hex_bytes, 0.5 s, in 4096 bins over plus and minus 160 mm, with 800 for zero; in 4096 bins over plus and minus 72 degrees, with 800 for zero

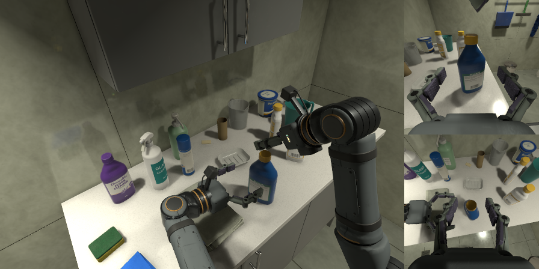R 147 380 459, -32 68 66, 90 0 44, 62. L 87 498 441, 85 10 52, 53 0 -85, 106. Camera 631, -5 60 80, 100 8 0

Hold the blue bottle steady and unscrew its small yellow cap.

79F80286280080080068278080180E800800800000
